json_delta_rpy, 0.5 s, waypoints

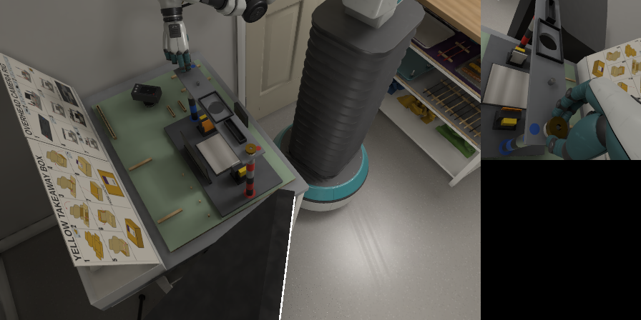R 582 -311 1108, 0 0 -100, 64 77 0, 24, tips 16 28 124, 23 66 125, 7 67 125, -10 40 63, -21 39 57. Base. Camera 1110 427 1948, -38 -36 -85, -68 74 -1

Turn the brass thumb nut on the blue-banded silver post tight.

{"arm": {"position": {"x": 1.6, "y": 0.5, "z": 0.2}, "rotation": {"roll": -0.2, "pitch": 0.1, "yaw": -62.9}, "grip": 0.09, "thumb": {"thumb_x": 0.6, "thumb_y": 11.8, "thumb_z": -2.8}, "index": {"index_x": -0.6, "index_y": -4.6, "index_z": -1.0}, "middle": {"middle_x": -0.6, "middle_y": -5.7, "middle_z": -1.7}, "ring": {"ring_x": 0.0, "ring_y": 0.1, "ring_z": -3.5}, "little": {"little_x": 0.1, "little_y": 0.7, "little_z": -3.8}}, "base": {"forward": 0.1, "left": 0.0, "turn_left": 0.0}}
